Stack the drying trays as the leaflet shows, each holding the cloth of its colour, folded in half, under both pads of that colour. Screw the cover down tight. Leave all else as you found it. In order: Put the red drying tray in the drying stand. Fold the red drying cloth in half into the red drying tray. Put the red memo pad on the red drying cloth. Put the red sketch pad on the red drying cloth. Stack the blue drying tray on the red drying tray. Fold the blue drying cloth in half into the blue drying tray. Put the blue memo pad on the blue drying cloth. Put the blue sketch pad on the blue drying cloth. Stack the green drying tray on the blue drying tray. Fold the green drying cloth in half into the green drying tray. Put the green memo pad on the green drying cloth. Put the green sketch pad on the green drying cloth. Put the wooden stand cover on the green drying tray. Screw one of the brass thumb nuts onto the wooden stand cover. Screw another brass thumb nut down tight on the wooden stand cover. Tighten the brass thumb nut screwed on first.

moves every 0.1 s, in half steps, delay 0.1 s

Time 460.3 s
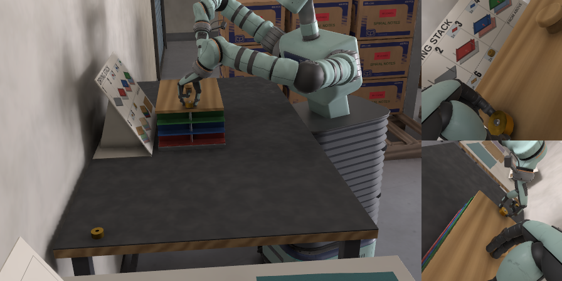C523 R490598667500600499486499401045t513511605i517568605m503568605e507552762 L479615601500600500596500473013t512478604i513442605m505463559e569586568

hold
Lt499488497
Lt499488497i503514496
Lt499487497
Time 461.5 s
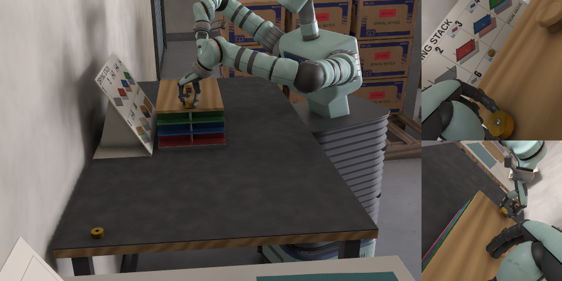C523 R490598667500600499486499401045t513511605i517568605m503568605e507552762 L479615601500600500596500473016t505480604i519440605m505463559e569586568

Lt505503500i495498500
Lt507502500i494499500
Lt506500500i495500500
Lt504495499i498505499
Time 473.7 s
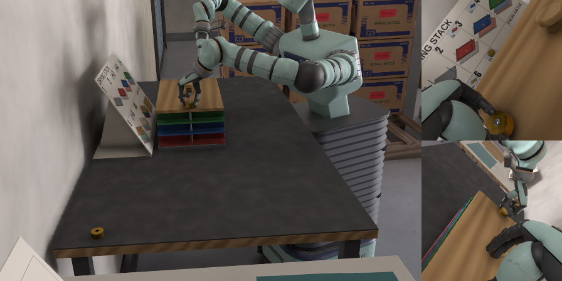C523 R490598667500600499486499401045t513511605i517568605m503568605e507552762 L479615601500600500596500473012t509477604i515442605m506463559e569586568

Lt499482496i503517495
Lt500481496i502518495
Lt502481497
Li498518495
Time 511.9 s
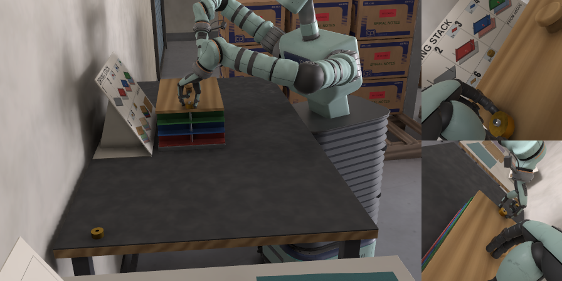C523 R490598667500600499486499401045t513511605i517568605m503568605e507552762 L479615601500600501596500472018t512481604i513438606m506463559e569587568

Lt502483496i502517496
Lt497484496i502516496
hold
Li503516495
L502496500t497483495i504516495
Lt496482496i504517495
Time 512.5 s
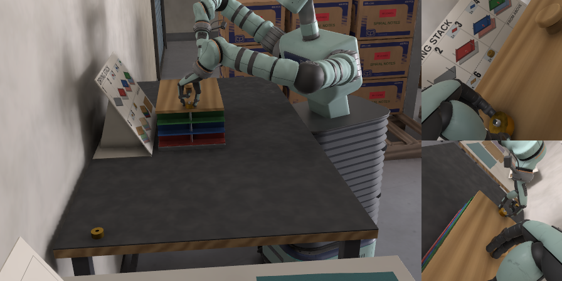C523 R490598667500600499486499401045t513511605i517568605m503568605e507552762 L479615601500600501596500472012t512478604i513442605m506463559e569587568

Lt496481496i504517495
Lt495480496i503518495
Lt495480496i502519495
Lt495479496
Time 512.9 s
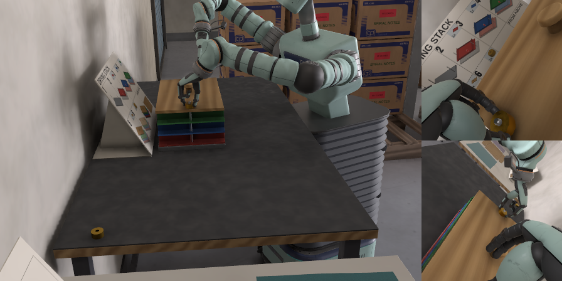C523 R490598667500600499486499401045t513511605i517568605m503568605e507552762 L479615601500600501596500473012t512477606i520442606m506463559e569586568

Lt487494498i505506499
Lt485496498i506504499
Lt487497498i506503499
L504496500t497503499i500498499
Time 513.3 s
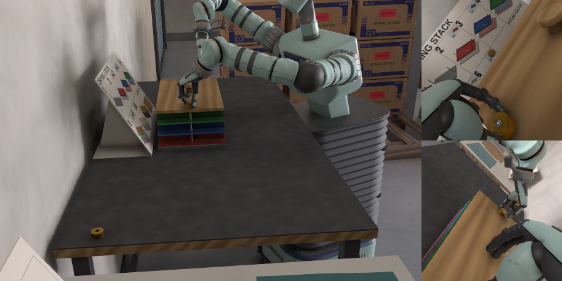C523 R490598667500600499486499401045t513511605i517568605m503568605e507552762 L479615601500600501596500473007t498474605i527445606m506463559e569587568

Lt506507500i493494500
Lt514508500i487493500
Lt516506500i486495500
Lt511501499i491501499
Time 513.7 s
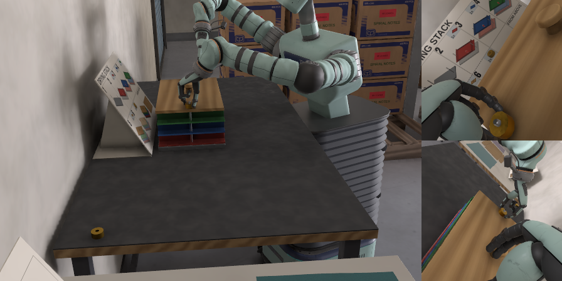C523 R490598667500600499486499401045t513511605i517568605m503568605e507552762 L479615601500600501596500472016t506480605i519439606m506463559e569586568

Lt505492498i497509499
Lt502484496i501516497
Lt501483496i502517496
Lt497485496
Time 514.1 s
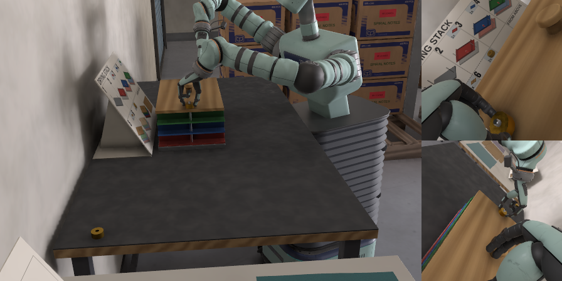C523 R490598667500600499486499401045t513511605i517568605m503568605e507552762 L479615601500600501596500472012t512477604i512442605m506463559e569587568

Li503516495
L502496500t497484496
Lt496483496i504517495
Lt496482496i504517495
Lt496481496i504518495
Lt495480496i503519495
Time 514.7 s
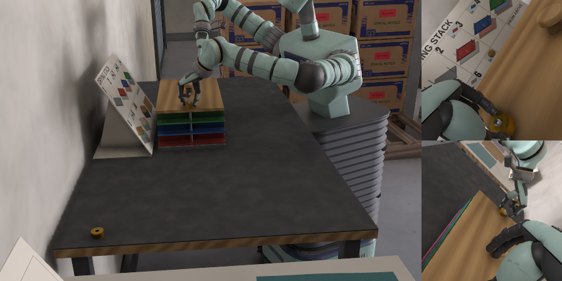C523 R490598667500600499486499401045t513511605i517568605m503568605e507552762 L479615601500600501596500473012t512476605i518442606m506463559e569586568

hold
Li499520494
Lt486496498i506505499
Lt484498498i507503499
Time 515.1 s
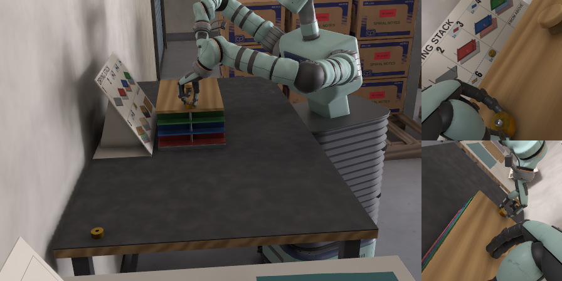C523 R490598667500600499486499401045t513511605i517568605m503568605e507552762 L479615601500600501596500473011t508477606i525445606m506463559e569586568

Lt488498498i503500499
Lt501504499i496495500
Lt511507500i489492500
Lt516507500i485494500
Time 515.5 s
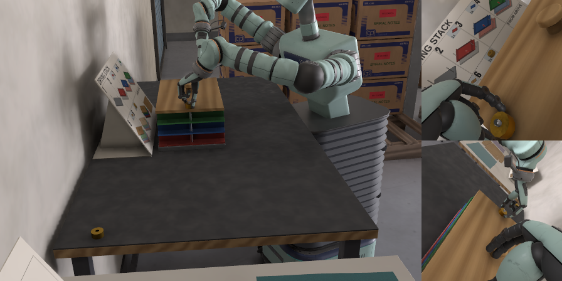C523 R490598667500600499486499401045t513511605i517568605m503568605e507552762 L479615601500600501596500472013t502478605i524441606m506463559e569586568

Lt513503499i488498500
Lt507495498i494506499
Lt503487497i500514498
Lt501483496i502517496
